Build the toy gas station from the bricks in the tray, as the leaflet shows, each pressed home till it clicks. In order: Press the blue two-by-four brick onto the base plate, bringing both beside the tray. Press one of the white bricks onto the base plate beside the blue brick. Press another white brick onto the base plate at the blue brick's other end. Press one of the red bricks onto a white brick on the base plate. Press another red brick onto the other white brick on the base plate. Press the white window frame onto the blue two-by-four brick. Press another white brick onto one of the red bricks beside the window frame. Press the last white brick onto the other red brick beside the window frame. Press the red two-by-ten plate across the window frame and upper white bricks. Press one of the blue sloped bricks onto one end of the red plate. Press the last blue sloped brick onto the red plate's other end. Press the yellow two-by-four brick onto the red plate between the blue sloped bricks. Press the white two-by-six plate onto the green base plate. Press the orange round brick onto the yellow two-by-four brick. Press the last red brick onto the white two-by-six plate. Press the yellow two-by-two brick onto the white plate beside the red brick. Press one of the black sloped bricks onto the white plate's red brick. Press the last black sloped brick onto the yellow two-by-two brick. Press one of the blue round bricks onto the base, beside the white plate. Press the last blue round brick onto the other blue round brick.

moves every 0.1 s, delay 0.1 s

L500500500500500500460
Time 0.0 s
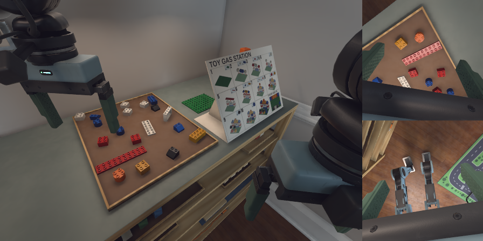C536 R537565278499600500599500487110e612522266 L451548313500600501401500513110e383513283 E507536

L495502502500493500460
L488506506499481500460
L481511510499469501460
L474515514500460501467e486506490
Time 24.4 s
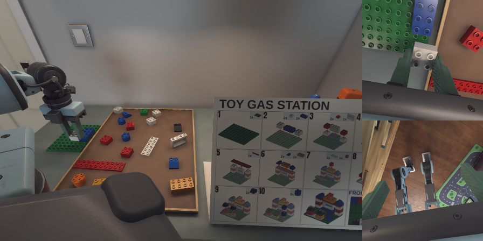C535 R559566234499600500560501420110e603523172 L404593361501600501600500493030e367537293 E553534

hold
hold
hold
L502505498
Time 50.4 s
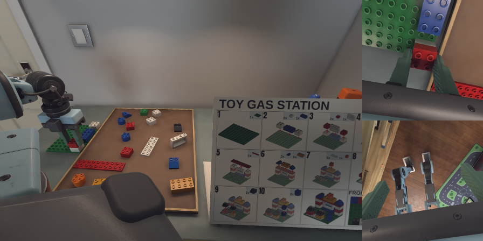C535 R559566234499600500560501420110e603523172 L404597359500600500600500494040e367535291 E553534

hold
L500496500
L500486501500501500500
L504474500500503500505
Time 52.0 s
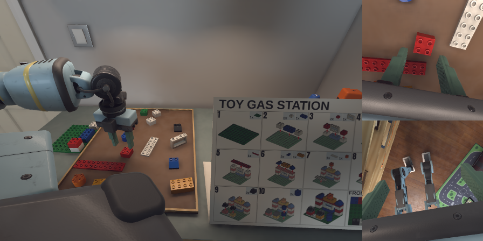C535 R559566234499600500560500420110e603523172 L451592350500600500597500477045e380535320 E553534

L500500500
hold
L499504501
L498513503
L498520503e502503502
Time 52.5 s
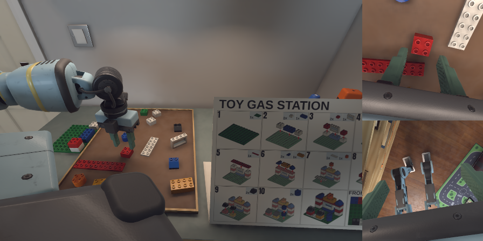C535 R559566234499600500560501420110e603523172 L451595351500600500597500477045e380535320 E553534

L499521502500499500500e501503502
L500518501e501502502
L500511500500500500500
hold
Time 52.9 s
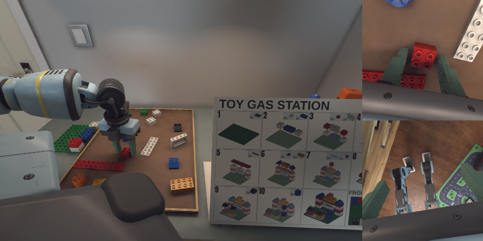C535 R559566234499600500560501420110e603523172 L451602352500600500597500478045e381536321 E553534

hold
L500500500500500500460
L500500500500500500460
L500501500500500500463
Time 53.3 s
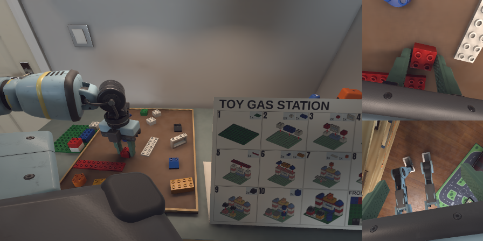C535 R559566234499600500560501420110e603523172 L451602352500600500597500477031e381536321 E553534

hold
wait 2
L499488501
L495477504
L484474514500499500500
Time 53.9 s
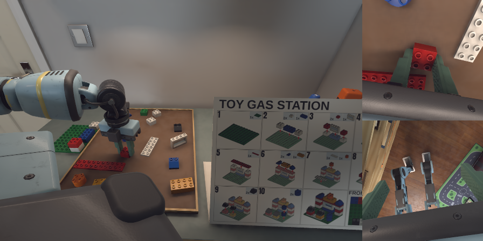C535 R559566234499600500560501420110e603523172 L450599352500600500597500477030e380535320 E553534

L471479525500497500500e492498487
L461487534500496500500e492499487
L457494538500496500500e494498490
L456498538500496500500e497498494
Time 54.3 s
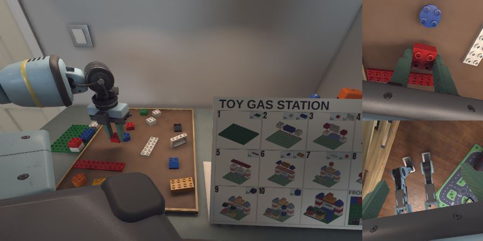C535 R559566234499600500560501420110e603523172 L437591364500600500598500482030e377534315 E553534

L455499538500496501500e499500498
L455499538501496501500e501501502
L456499538501495501500e503502506
L462500534501495501500
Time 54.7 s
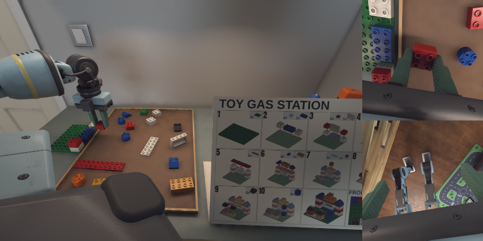C535 R559566234499600500560501420110e603523172 L418590380500600500599500488030e377535315 E553534

L469502528500496501500
L479505519500497501500
L488507510501498501500
L495505504
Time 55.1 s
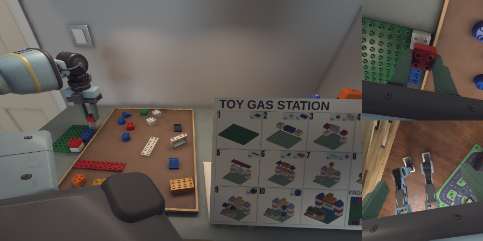C535 R559566234499600500560501420110e603523172 L406591390500600499600500494030e379535319 E553534

L499502501
hold
hold
hold
L501505500
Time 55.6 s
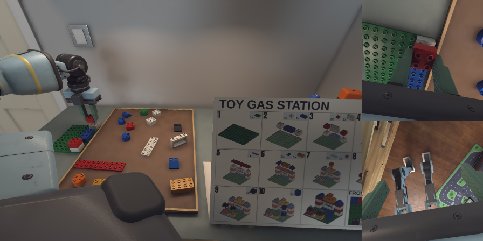C535 R559566234499600500560501420110e603523172 L406592391499600500600501494030e379535319 E553534

L502510500
L502510500
L501506500
L500504500
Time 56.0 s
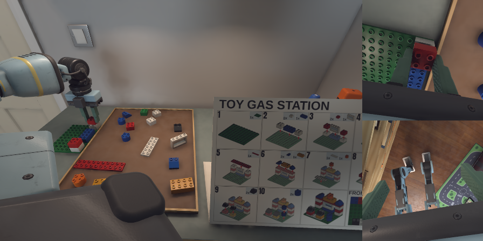C535 R559566234499600500560501420110e603523172 L406596391499600500600501494030e380535319 E553534

hold
L500503501
L500503502
L501504500
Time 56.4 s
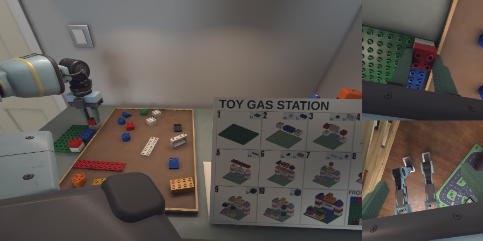C535 R559566234499600500560501420110e603523173 L406596391500600500600500494030e380536320 E553534

L501505498
L499506498
L497508498
L498512499e500504501
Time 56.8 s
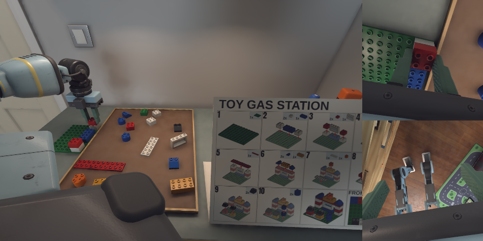C535 R559566234499600500560501420110e603523173 L406596391500600501600500494030e379535319 E553534

L499515500e500506501
L499512500
L499508500
hold
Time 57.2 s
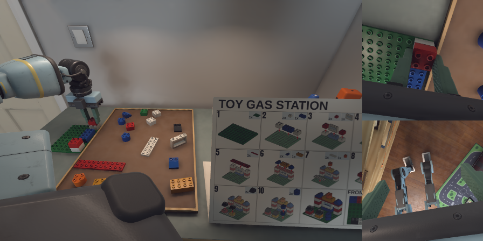C535 R559566235499600500560501420110e603523173 L406596391500600500600500494030e379536319 E553534

hold
hold
L499502500
L499497500
L499495500
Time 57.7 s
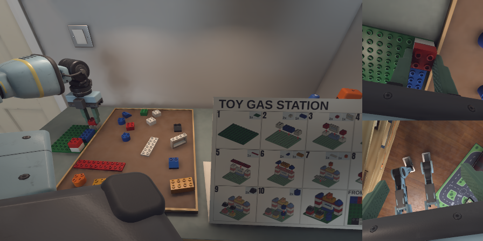C535 R559566234499600500560501420110e603523172 L406596391500600500600500494030e380536319 E553534

L500495499
hold
hold
hold
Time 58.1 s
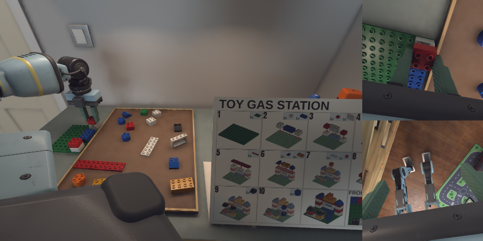C535 R559566234499600500560501420110e603523172 L406594391499600500600501494030e379536319 E553534

L500501500
L500502499
L500503499
L500504500
L500504500
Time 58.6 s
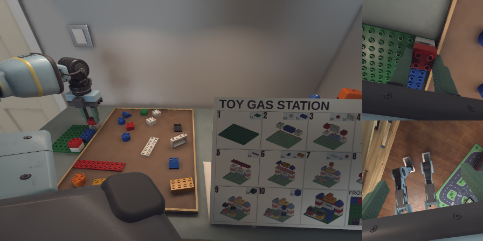C535 R559566234499600500560501420110e603523172 L406595391499600500600501494030e379536319 E553534

hold
L500501502
L501502503
L502502500
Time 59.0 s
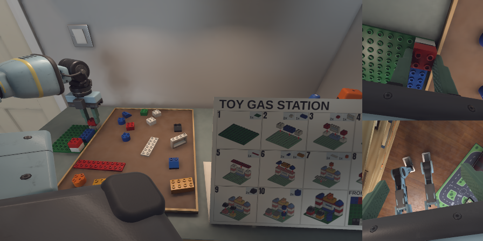C535 R559566234499600500560501420110e603523172 L406596391499600500600501494030e380536319 E553534

L502503497
L499504497
L496506498
L497510500
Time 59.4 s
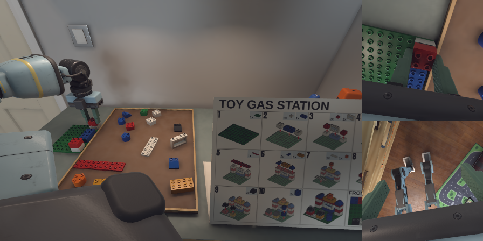C535 R559566234499600500560501420110e603523172 L406596391500600501600500494030e379536319 E553534

L499512501
L500507501
L500503501
hold
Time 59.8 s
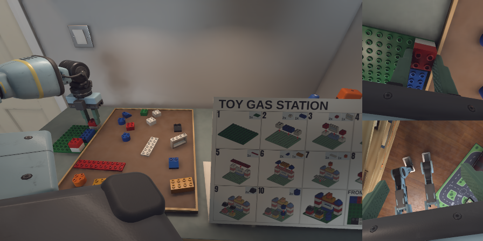C535 R559566235499600500560501420110e603523173 L406597391500600500600500494030e379536319 E553534

hold
hold
L500500500500500500500
hold
hold
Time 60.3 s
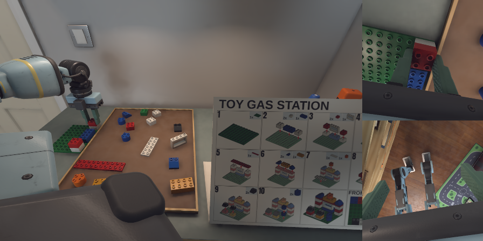C535 R559566234499600500560501420110e603523172 L406597391500600500600500494030e379536319 E553534

hold
L500500500500500500510
hold
hold
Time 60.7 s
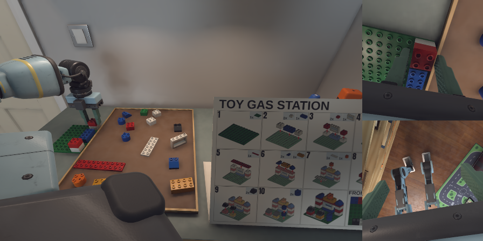C535 R559566234499600500560501420110e603523172 L406597391500600500600500494040e379536319 E553534

hold
L500496500500501500500
L501485500500505500500
L507475498500509500489
L522471493500512500500
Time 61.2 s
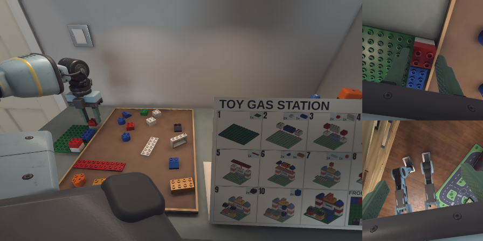C535 R559566234499600500560501420110e603523172 L407593391500600500599500489040e380535318 E553534

L538475489500515500500
L551487485499516500500e507504511
L557498483499516500500e509507514
L559503483500515500500e512507517
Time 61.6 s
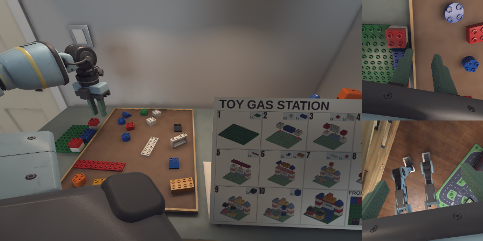C535 R559566234499600500560501420110e603523172 L424584385500600500595500467029e382535322 E553534

L558505482500515500500e515508520
L559505482499516499500e520509524
L559505482499516499500e523512526
L559505482500515500500
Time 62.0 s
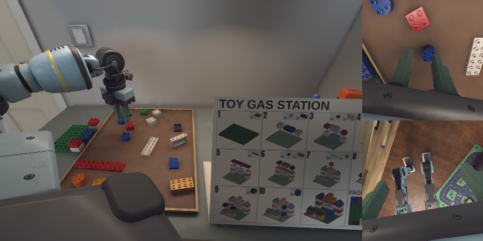C535 R559566234499600500560500420110e603523172 L449586377500600500584500446029e390539332 E553534

L559505483500515500500
L559506482499516499500
L557505482500516499500
L555504483500515500500
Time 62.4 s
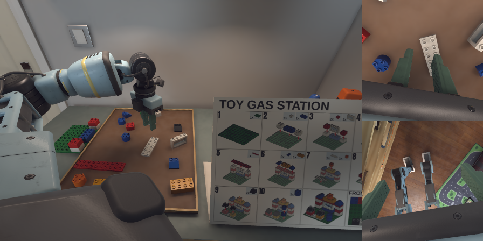C535 R559566234499600500560500420110e603523172 L475589369500600500569500428029e406547344 E553534

L549504485500514500500
L540503488500511500500
L528502492500507500500
L513501496
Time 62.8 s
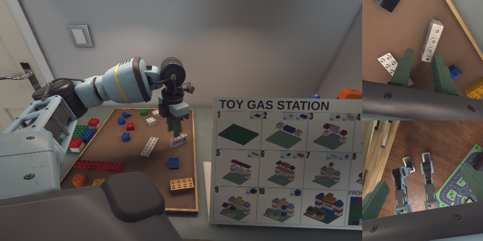C535 R559566234499600500560500420110e603523172 L494590363499600500555500416029e422552351 E553534

L503500499500501499500
hold
hold
L498505502
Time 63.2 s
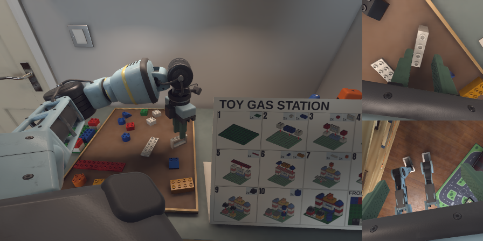C535 R559566234499600500560501420110e603523172 L496590363500600500553500416029e422553351 E553534

L496510504
L496518503
L498522501
L499516500
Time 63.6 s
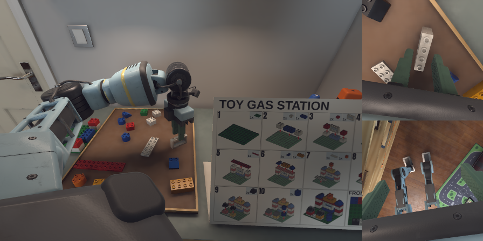C535 R559566234499600500560501420110e603523172 L495596364500600500554500416029e420554350 E553534

L500507500
hold
hold
L500500500500500500471
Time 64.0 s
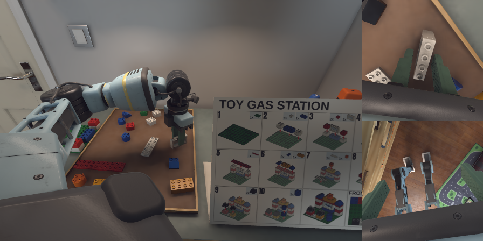C535 R559566234499600500560501420110e603523172 L495599364500600500554500416029e420554350 E553534

hold
hold
hold
hold
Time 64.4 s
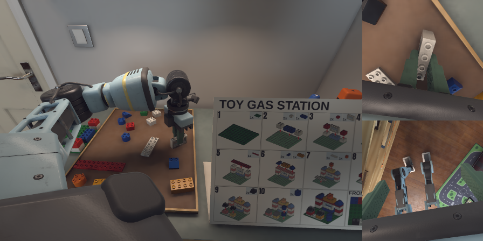C535 R559566234499600500560501420110e603523172 L495599364500600500554500416014e420554350 E553534

hold
L497489501
L490479502500499500500
L472479503500495500500
L454486504500491500500
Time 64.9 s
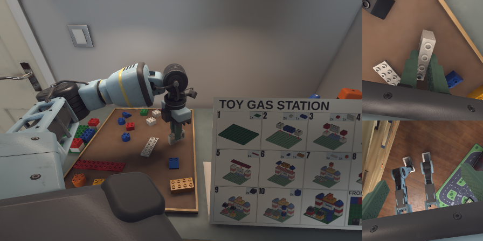C535 R559566234499600500560501420110e603523172 L489592364500600500556500417014e415551349 E553534

L443490506500487500500
L439493507499484500500
L439494507499482500500e454479465
L438494507500482500500
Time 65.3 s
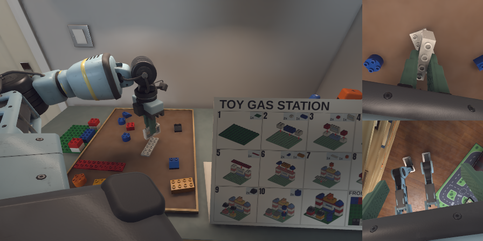C535 R559566234499600500560501420110e603523172 L464589367500600500573500432014e394541336 E553534

L439494507500482500500
L438495506500482501500
L438494507500482501500e474487463
L438494507500482501500e478491465
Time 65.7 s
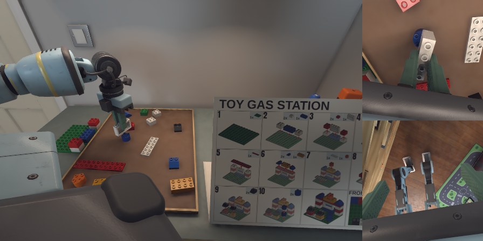C535 R559566234499600500560501420110e603523172 L437586370500600500589500454014e380533319 E553534

L439494507500483500500e482493468
L440495506500483500500e486493472
L447496505500482501500e490495478
L456498505500483501500
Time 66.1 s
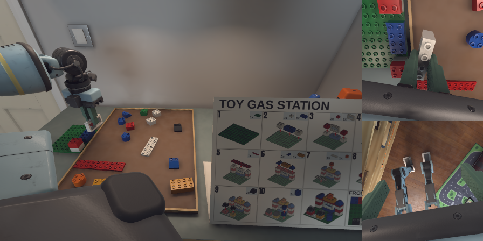C535 R559566234499600500560501420110e603523172 L412584373501600500598499479014e374531307 E553534

L470502504500486501500
L483506502500490501500
L493505501
hold
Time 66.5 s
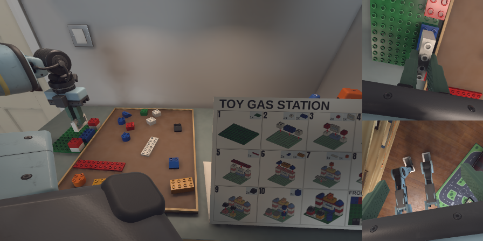C535 R559566234499600500560501420110e603523172 L403586374500600500600500494014e373530304 E553534

hold
hold
L501505500
L501511500
L501514500
